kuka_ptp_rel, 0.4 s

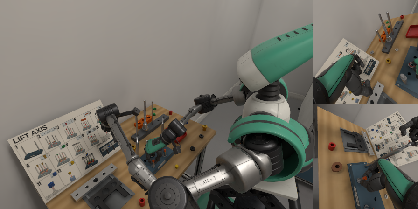R joints 69 6 -81 99 29 -81 53, 437 160 830, 4 -6 -100, 84 55 0, 0, tips 17 35 124, 16 55 126, 6 45 63, -10 43 56, -22 42 51. L joints 77 51 -54 88 85 -72 -15, 600 217 965, 0 -1 -100, -71 71 -1, 27, tips 16 -18 106, 16 -76 107, 6 -44 74, -10 -41 66, -21 -39 60. Torso joints 212. Base. Camera 160 678 1498, 39 -77 -51, -89 -46 1

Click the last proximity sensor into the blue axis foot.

R: PTP_REL {A1 -0.58, A2 -0.03, A3 -0.51, A4 -0.83, A5 -0.62, A6 0.97, A7 -0.03}
R: GRIP(0.3)
R: SET_thumb({thumb_x -1.1, thumb_y 0.0, thumb_z 0.0})
L: PTP_REL {A1 0.00, A2 -0.05, A3 0.03, A4 -0.26, A5 0.09, A6 0.00, A7 -0.21}
L: GRIP(27.8)
